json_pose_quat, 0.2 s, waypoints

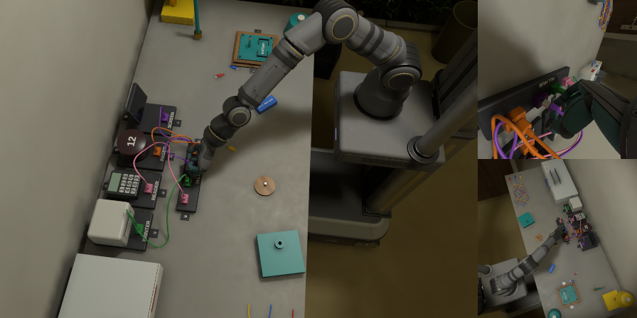R 599 280 51, 78 -6 -62, -11 97 -23, 5, tips 15 26 90, 15 50 92, 5 38 52. Base. Camera 439 741 1047, 1 -44 -90, -99 -11 4
{"arm": {"position": [0.599, 0.280, 0.051], "rotation": [0.426, -0.102, 0.895, -0.082], "gripper": 0.005, "thumb": [0.015, 0.026, 0.090], "index": [0.015, 0.050, 0.092], "middle": [0.005, 0.038, 0.052]}, "base": [0.000, 0.000, 0.000]}

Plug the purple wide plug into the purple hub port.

{"arm": {"position": [0.597, 0.282, 0.051], "rotation": [0.454, -0.096, 0.883, -0.076], "gripper": 0.000, "thumb": [0.016, 0.040, 0.083], "index": [0.018, 0.037, 0.084], "middle": [0.005, 0.037, 0.053]}}
